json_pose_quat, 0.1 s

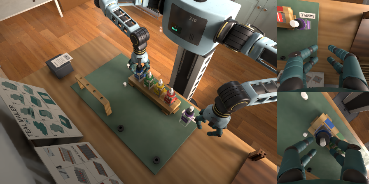R 337 -88 944, 0 0 -100, -73 68 0, 41, tips 19 -31 131, 19 26 131, -19 26 131, -19 -26 131. L 410 362 1026, 0 0 -100, -9 100 0, 24, tips 18 20 131, 19 -20 131, -19 -20 131, -19 20 131. Base. Camera 793 360 1659, -40 -40 -83, -71 70 1
{"right": {"position": [0.337, -0.088, 0.944], "rotation": [0.002, 0.397, -0.918, -0.001], "gripper": 0.041, "thumb": [0.019, -0.031, 0.131], "index": [0.019, 0.026, 0.131], "middle": [-0.019, 0.026, 0.131], "ring": [-0.019, -0.026, 0.131]}, "left": {"position": [0.410, 0.362, 1.026], "rotation": [0.001, 0.044, -0.999, 0.000], "gripper": 0.024, "thumb": [0.018, 0.020, 0.131], "index": [0.019, -0.020, 0.131], "middle": [-0.019, -0.020, 0.131], "ring": [-0.019, 0.020, 0.131]}, "base": [0.000, 0.000, 0.000]}

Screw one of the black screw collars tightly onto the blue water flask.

{"right": {"position": [0.336, -0.086, 0.943], "rotation": [0.003, 0.423, -0.906, -0.001], "gripper": 0.039, "thumb": [0.019, -0.028, 0.131], "index": [0.019, 0.027, 0.131], "middle": [-0.019, 0.027, 0.131], "ring": [-0.019, -0.027, 0.131]}, "left": {"position": [0.410, 0.363, 1.026], "rotation": [0.002, 0.044, -0.999, 0.000]}}
